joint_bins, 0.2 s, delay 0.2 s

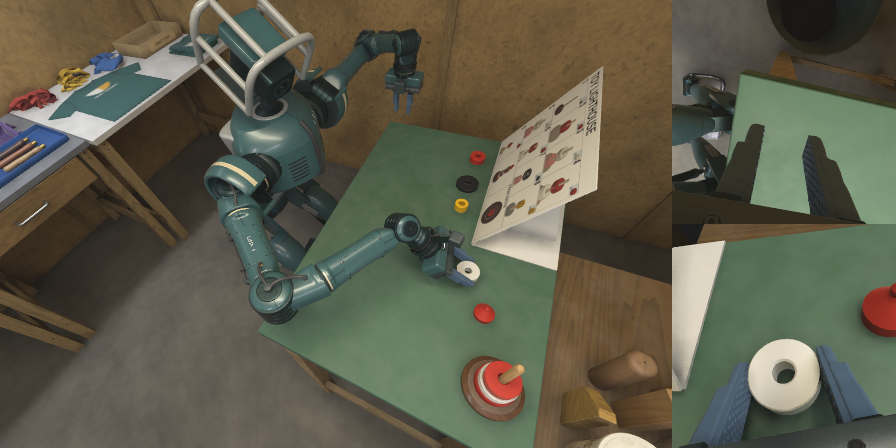R joints 88 41 -88 101 -133 60 60, 620 -136 820, 75 15 -65, 20 -98 0, 51. L joints 147 88 -118 131 111 -111 -44, 279 351 882, -1 1 -100, 100 0 -1, 32. Torso joints 184. Base. Camera 582 -551 1506, -37 49 -79, 88 46 -13

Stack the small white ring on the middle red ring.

136 129 132 125 139 133 121 103 128 128 128 128 128 128 128 74 128 128 128 128
